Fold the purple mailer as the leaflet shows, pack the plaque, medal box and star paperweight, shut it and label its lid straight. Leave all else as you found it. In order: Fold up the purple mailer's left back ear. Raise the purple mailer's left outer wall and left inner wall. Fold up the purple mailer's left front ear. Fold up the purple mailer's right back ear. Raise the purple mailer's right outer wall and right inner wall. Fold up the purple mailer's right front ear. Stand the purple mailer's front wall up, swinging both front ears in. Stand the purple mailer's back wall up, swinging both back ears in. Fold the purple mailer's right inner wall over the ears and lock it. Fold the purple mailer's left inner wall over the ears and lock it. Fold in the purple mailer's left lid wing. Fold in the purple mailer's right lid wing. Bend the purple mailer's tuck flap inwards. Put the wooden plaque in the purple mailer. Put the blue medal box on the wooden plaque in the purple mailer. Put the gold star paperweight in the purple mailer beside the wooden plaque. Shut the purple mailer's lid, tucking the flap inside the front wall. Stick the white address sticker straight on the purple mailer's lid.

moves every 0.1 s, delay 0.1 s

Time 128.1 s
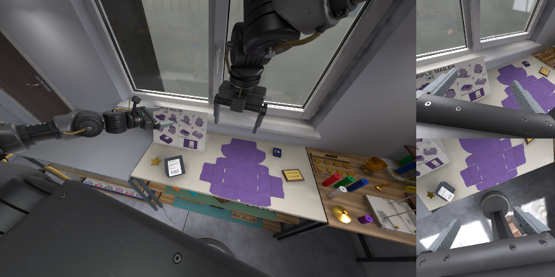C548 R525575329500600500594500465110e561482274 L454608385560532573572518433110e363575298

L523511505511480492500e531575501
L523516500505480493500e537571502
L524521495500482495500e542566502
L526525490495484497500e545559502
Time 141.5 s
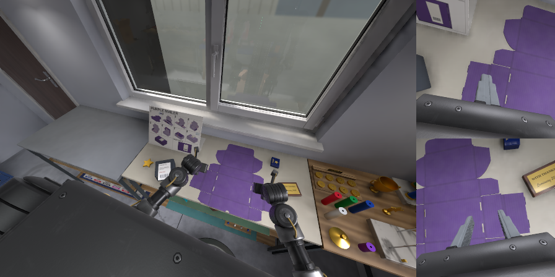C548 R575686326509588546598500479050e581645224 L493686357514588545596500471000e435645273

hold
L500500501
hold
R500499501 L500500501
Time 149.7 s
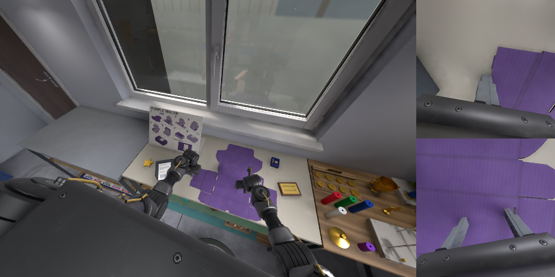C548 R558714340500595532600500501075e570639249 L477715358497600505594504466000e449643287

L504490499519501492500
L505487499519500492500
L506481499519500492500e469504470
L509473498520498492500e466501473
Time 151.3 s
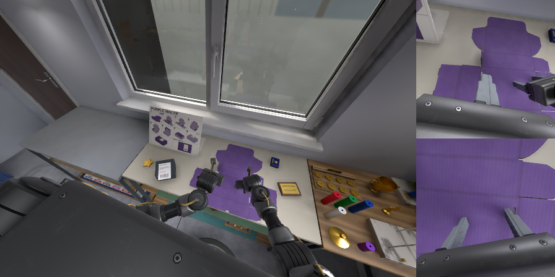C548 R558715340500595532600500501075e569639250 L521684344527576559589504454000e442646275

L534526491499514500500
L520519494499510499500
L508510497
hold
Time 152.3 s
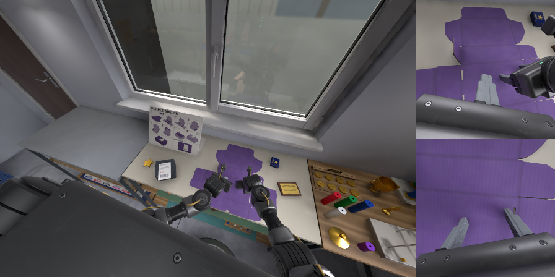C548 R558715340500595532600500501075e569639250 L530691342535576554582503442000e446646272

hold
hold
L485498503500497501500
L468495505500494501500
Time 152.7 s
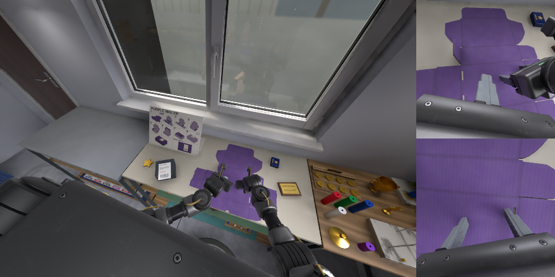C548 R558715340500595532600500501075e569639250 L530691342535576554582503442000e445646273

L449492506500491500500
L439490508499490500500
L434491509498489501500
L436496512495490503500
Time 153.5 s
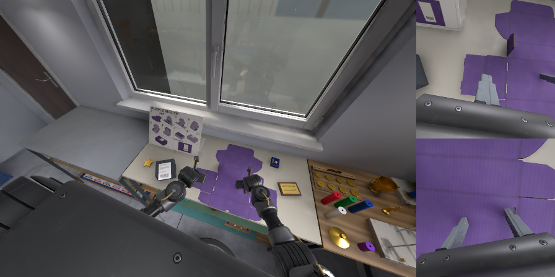C548 R558715340500595532600500501075e570639250 L490692350515588544592503462000e438647265

L468543524468497514500e549494551
L471541523469497513500
L477535518477497510500
L486529511486498506500
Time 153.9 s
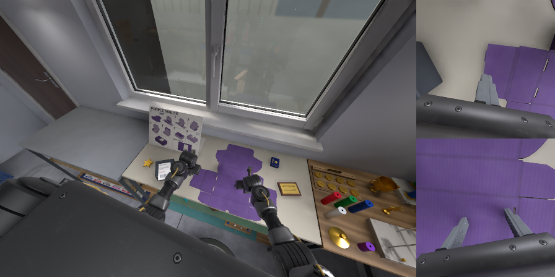C548 R557715340500595532600500501075e569639250 L478706357500600509593503464000e450645280

R501512497499500500500 L494522504494499503500
L498515503
L503509501
L507504500
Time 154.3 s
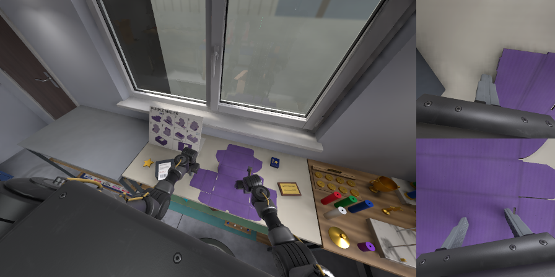C548 R558715340500595532600500501075e569639250 L474716360495600496594503465000e453641292

L510503498
L510503498
hold
L506502499
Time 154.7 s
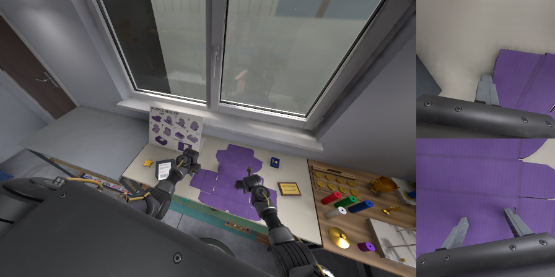C548 R558715340500595532600500501075e570639250 L477716359495600496594504465000e454641292

L504500500505501498500
L505497500512501495500
L505493500518501492500
L505491499519501492500
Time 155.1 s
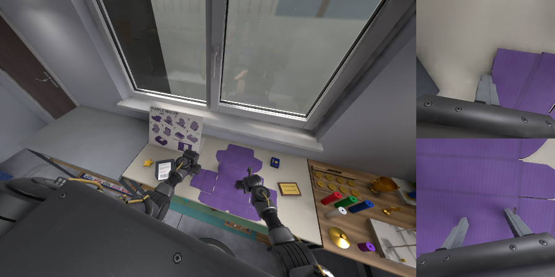C548 R558715340500595532600500501075e570639249 L477715359498600506594504465000e450644283

L505488498519501492500
L505484498519500492500
L508475497520499492500
L511467496520497492500
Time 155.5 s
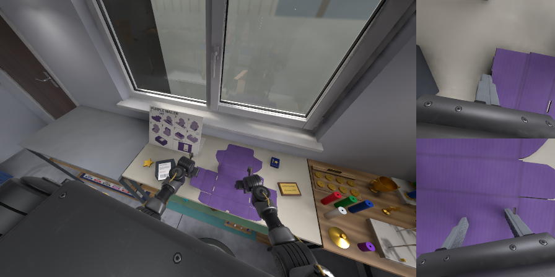C548 R558715340499595532600500502075e570639250 L478710359507595532594504467000e442647269

L518459494519498493500
L526455492518499493500
L535455489516501494500
L541461487512501495500
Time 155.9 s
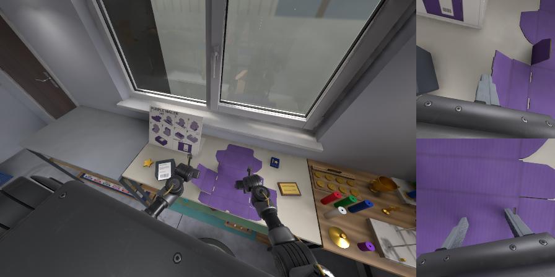C548 R558715340499595532600500502075e570639250 L485694356514582555595504470000e434646262

L546469485507501497500
L550477484
L553487484501504500500
L556495484500510500500
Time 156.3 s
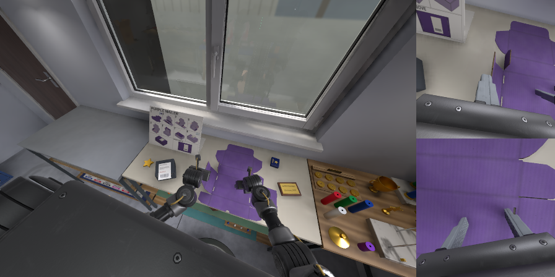C548 R558715340499595532600500502075e570639250 L499683351517577562595503470000e438647265

L555505485500514500500
L552514486499516500500
L545522488499516500500
L538526490499516500500
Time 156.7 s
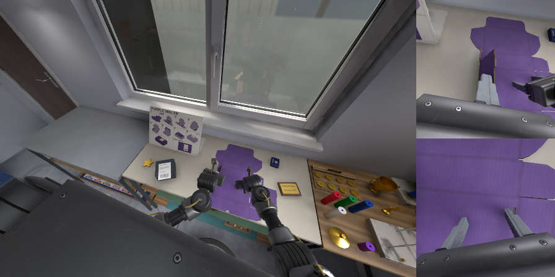C548 R558715340499595532600500502075e570639250 L520684345526576559590504456000e448647266

L525522493500511500500
L512512496500506499500
hold
hold
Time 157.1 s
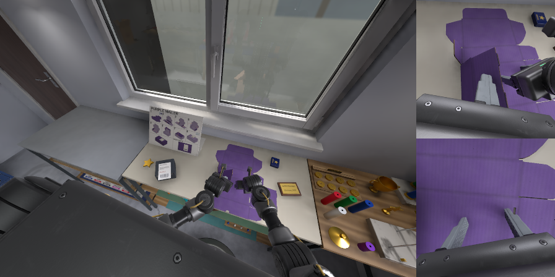C548 R557715340499595532600500502075e569639250 L530691342534576555582504443000e452647265

L500501502499500500500
hold
L501501502
L496500503500499500500
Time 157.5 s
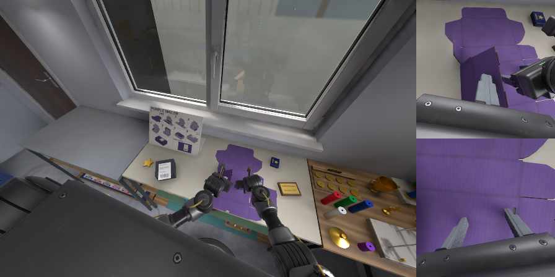C548 R558715340499595532600500502075e570639250 L530691342535577554582503442000e451647265

L481497504500497500500
L463493505500494500500
L445491506500491500500e463500492
L436490507500489500500
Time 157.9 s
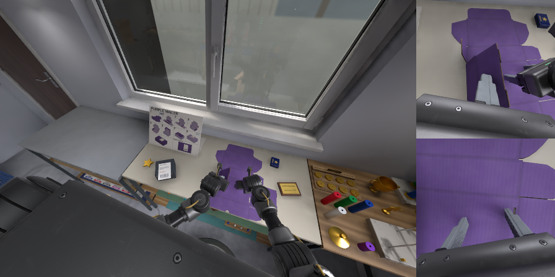C548 R557715340499595532600500502075e569639250 L521689343532576556585503447000e443647262

L432495504500488500500
L438506498500488500500
L452527486501490500500
L468545476502491500500
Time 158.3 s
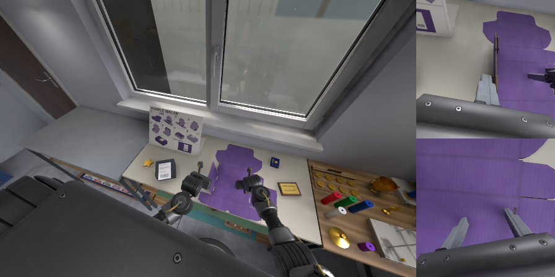C548 R558715340499595532600500502075e570639250 L496688342524576560592503460000e428646254

L478554470502493500500
L484551473502494500500
L489542482
L495532492500498500500
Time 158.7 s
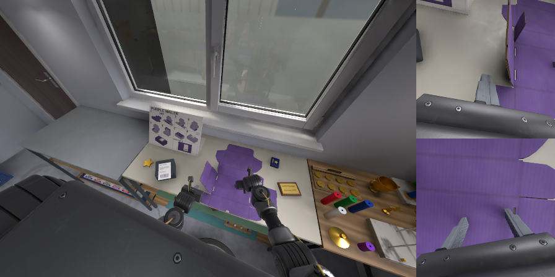C548 R557715340499595532600500502075e569639250 L488705333519574564595504468000e426644245

L499521499
L502513501
L505506500
L507503499
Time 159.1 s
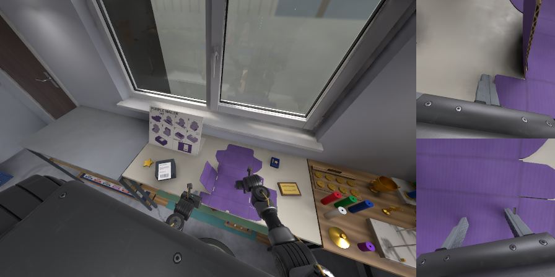C548 R558715340499595532600500502075e570639250 L486714330517574565595504470000e428645244

L509503499
L508503499
L507502499
L505501500
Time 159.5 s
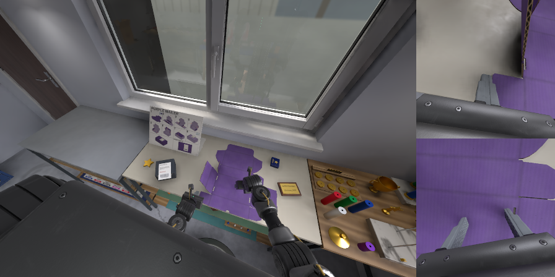C548 R558715340499595532600500502075e570639250 L488714330517574565595504470000e430645244

L504498501
L502495502
L502490502
L504486501
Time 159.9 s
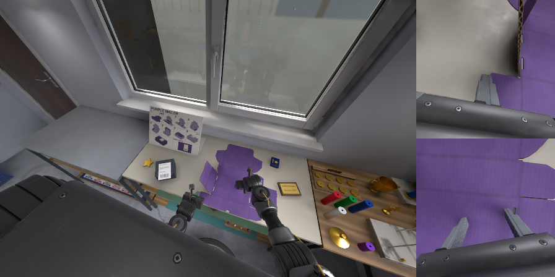C548 R558715340499595532600500502075e570639250 L489713329517574565595504470000e430645243

L506482500
L510479499
L516477497500501500500e506501497
L523478495500503500500
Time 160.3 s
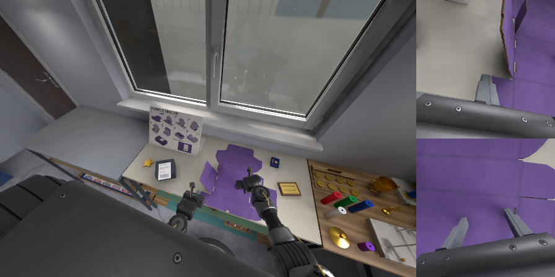C548 R558715340499595532600500502075e570639250 L492706328518574565595504470000e431645242

L530482493500507500500
L536490491500511500500
L538499490500513500500
L537509491500514500500
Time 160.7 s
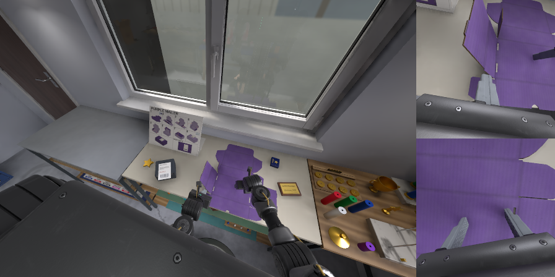C548 R557715340499595532600500502075e569639250 L503699325524574563592504460000e435645243

L533518492499512500500
L526524494499509500500
L518526495
L511524497
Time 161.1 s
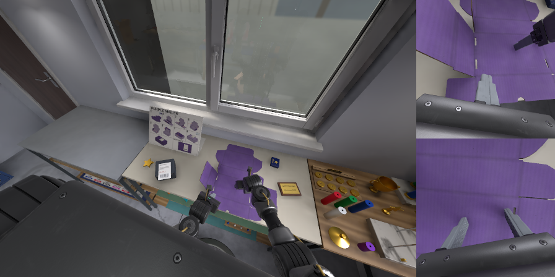C548 R558714340499595532600500502075e570639250 L515706322533574558585504447000e439646246

L505515499500501500500
hold
hold
hold
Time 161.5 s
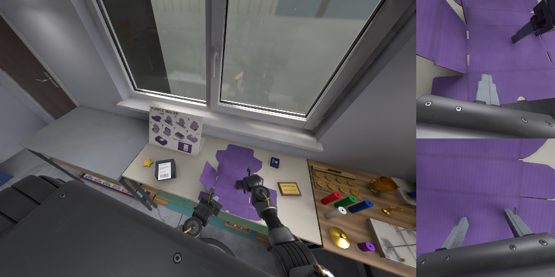C548 R557715340499595532600500502075e569639250 L517711321534574558584504446000e440646246

hold
hold
L500501501
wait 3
L485494504500497500500
L468486507500493500500
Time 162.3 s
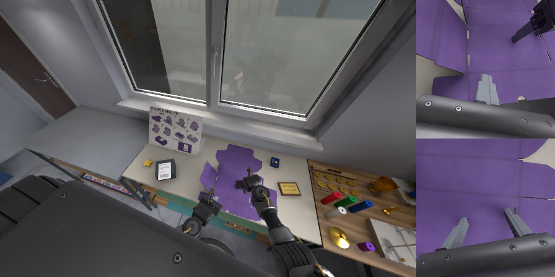C548 R557715340499595532600500502075e569639250 L517711321534574558584504446000e440646246

L450478510500490500500
L443478513499488500500e465493490
L444495518500486500500e472494496
L452516521500485500500e485497502
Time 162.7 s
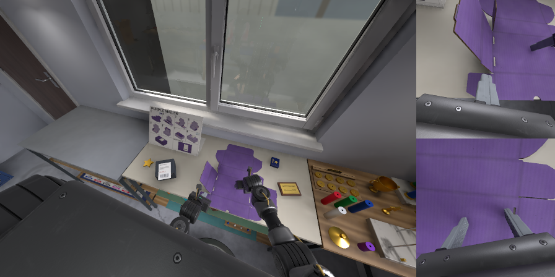C548 R558715340499595532600500502075e570639250 L498703324526574562591503458000e430645242

L468529517500489500500
L484529511500494500500
L496522505
L501514502
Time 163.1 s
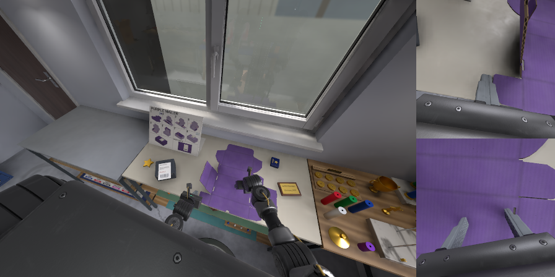C548 R558715340499595532600500502075e570639250 L486713329518574565595503470000e427644244

L504507500
L507504499
L509503499
L510503498499500500500
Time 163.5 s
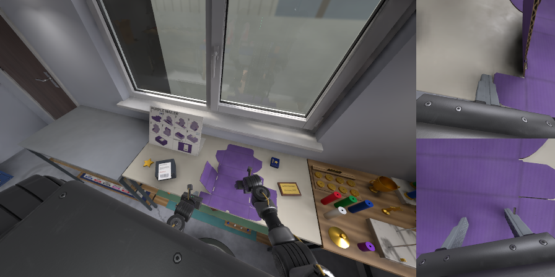C548 R558715340499595532600500502075e570639250 L487714329517574565596504471000e428645244

L509503499
L507502499
L505499500
L504496501
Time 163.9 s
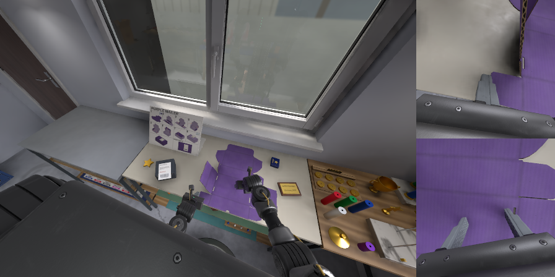C548 R558715340499595532600500502075e570639250 L489714328517574565596504471000e430645244

L503491501
L504487501
L507483500
L511480499
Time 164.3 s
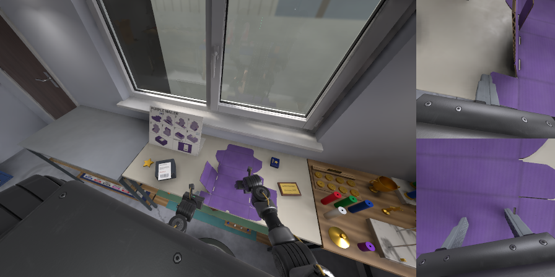C548 R558715340499595532600500502075e570639250 L489710328517574565596504471000e430645242

L517477497500501500500
L524476495500503500500
L532481493500507499500
L539488491500511499500
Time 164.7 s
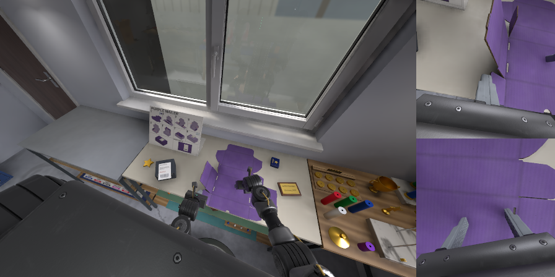C548 R558715340499595532600500502075e570639250 L496700326519574564595504468000e434645241

L542500490500514500500
L540507491500515500500
L533516492499513500500
L527522493499510499500
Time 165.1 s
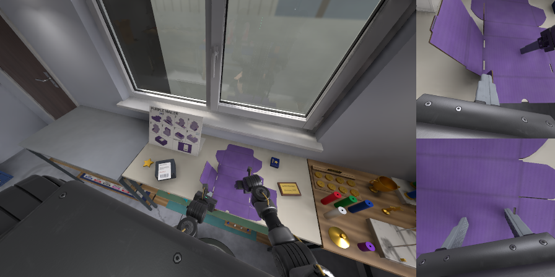C548 R557715340499595532600500502075e569639250 L511702322530574560587504451000e437646243

L520526495499506500500
L513525497
L506516499
L502508500
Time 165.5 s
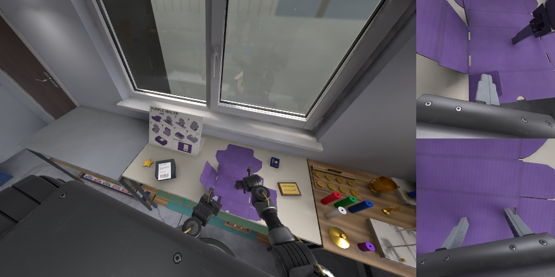C548 R557715340499595532600500502075e569639250 L516711321533574558585504447000e441646245

hold
hold
hold
L492490504499499500500e491500501
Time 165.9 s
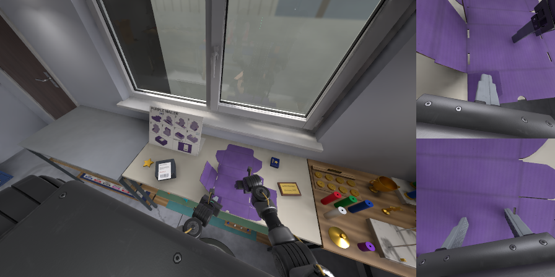C548 R557715340499595532600500502075e570639250 L517711320533574558585504447000e441646245

L483477507498497501500e485499500
L473464511496495502500
R502510498498501500460 L473459515494495503540
R503499502498501500460 L493466522490498505540
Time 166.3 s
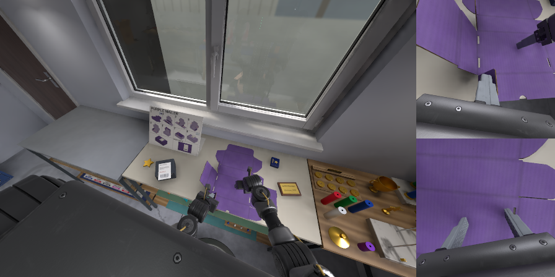C548 R558714340499595532600500502071e570639250 L508699323529578556587503451000e435646245

R507485507499501500460 L519478529486502507540
R518468514502503499460 L539493535484505507540
R530460515504506499460 L544504538484506507540
R546470510507511498500 L542514539486505508540
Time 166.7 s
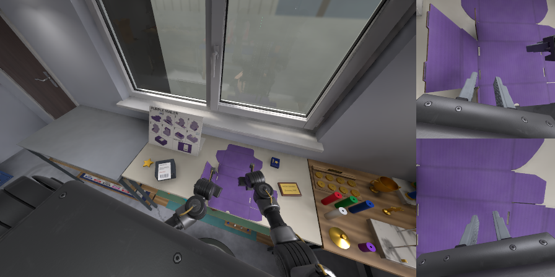C548 R563705343501594533600499498015e571639248 L518695335524589538585500447049e451647259

R557484505510515497500 L537519538488504507500
R565496503512517496500 L528530531492503506500
R564502503511517496500 L518539520495502503500e529489527
R554515503508512497500 L508538509498501502500e511494518
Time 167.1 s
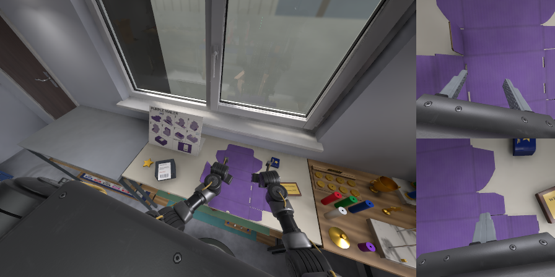C548 R583701345511590543598497480000e578640245 L529703347518595527582500443075e468643272

R540527503505507498500 L501530503e501497512
R523531502 L499520500500500499500e499499506
R510527501 L498514500
R502519500 L499510499
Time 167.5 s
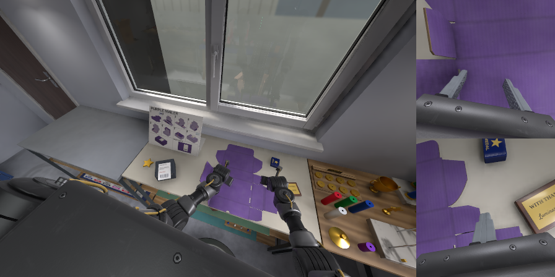C548 R597710347517587547596497471000e583639246 L530714348518595525582500443075e471642278

R500513500 L499509499
R500506500 L498513498
L497516497
hold
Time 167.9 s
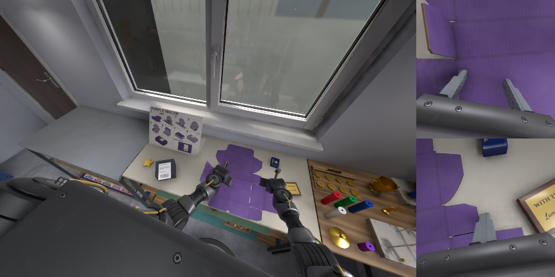C548 R598715347517586547596497471000e583638250 L530715349519595527582500443075e471642280

L497517497
hold
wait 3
R501503503
R501504503
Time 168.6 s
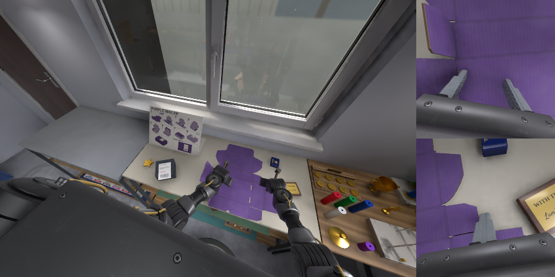C548 R598714347517586547596497471000e583638250 L530715349519594527582500443075e471642279

hold
hold
R498503504
R496503505
R494503505
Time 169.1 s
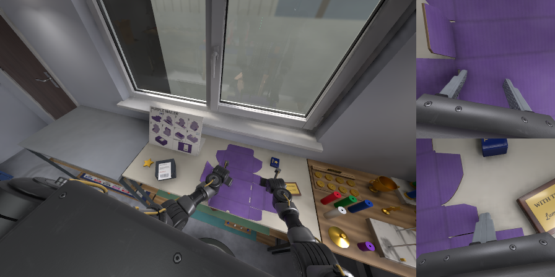C548 R597715348517586547596497471000e583638251 L530715350519594527582500443075e471642280

R494503505
hold
R497502504
R497500503
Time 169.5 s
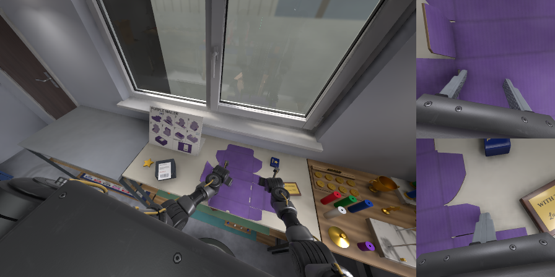C548 R596715348518586547595496471000e582638252 L530715350519594527582500443075e471642280

R497496503
R496492503
R495488504
R493484505e503502495
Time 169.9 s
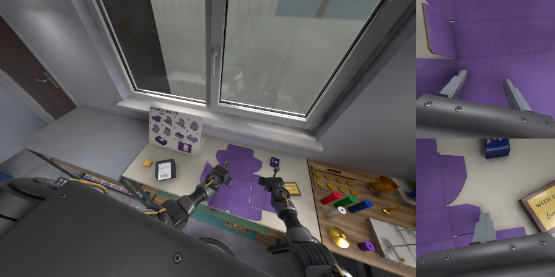C548 R596712348518586547595496470000e582638250 L530715349519595527582500443075e470642280

R489480506
R483477508
R477478510500498501500
R469483513500493501500
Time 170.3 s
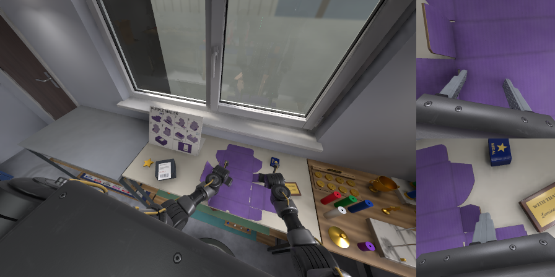C548 R592704350518586547595496471000e583639249 L530715350519594527582500443075e470642280

R463491515500489501500
R459502517500485501500
R463508517500485500500
R468516514500487500500
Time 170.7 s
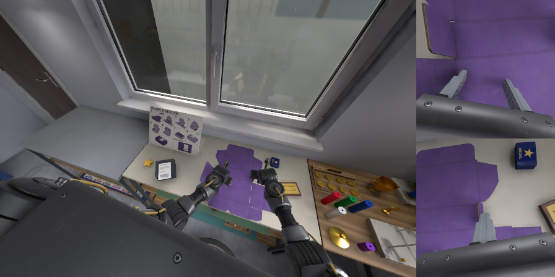C548 R579700354511587549599496485000e579638251 L530715349519594527582500443075e471642279

R473523511500490500500
R482527508
R488526506
R495518503
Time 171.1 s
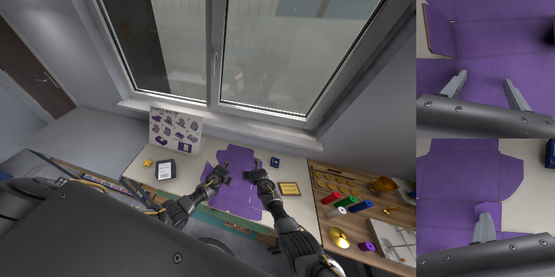C548 R569708357505586550600496496000e575636257 L530715349519594527582500443075e471642279

hold
hold
hold
hold
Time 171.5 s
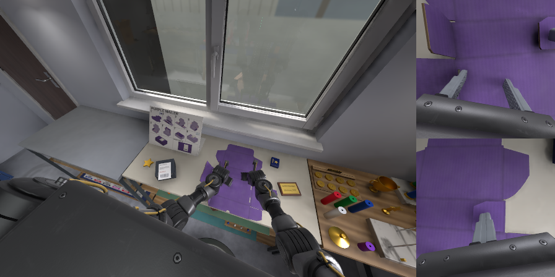C548 R568711357505586550600496496000e573635259 L530715349519594527582500443075e471642279

hold
R502503502
hold
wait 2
R514495496497502501500
